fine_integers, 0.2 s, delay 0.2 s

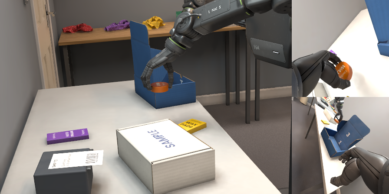R 278 -358 953, 7 5 -100, 82 57 9, 53, tips 12 7 104, 18 72 105, 3 73 105, -10 73 102, -23 72 91. L 570 94 924, 1 0 -100, -92 38 -1, 50, tips 13 -7 105, 18 -70 105, 3 -70 105, -11 -65 102, -23 -67 91. Base. Camera 998 1267 1270, -30 -91 -29, -94 33 -7
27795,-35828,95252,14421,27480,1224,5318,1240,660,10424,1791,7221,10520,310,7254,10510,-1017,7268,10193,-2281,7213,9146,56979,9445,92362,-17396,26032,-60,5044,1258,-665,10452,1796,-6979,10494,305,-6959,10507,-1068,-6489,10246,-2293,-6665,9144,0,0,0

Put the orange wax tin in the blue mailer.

27780,-35829,95264,14414,27462,1227,5318,1219,611,10422,1816,7202,10519,308,7260,10502,-1016,7281,10194,-2280,7227,9144,45045,2432,92269,-16942,26512,-34,3592,1281,-1618,10398,1764,-6533,10465,319,-6610,10450,-1073,-6539,10241,-2300,-6648,9146,-26,-13,-2
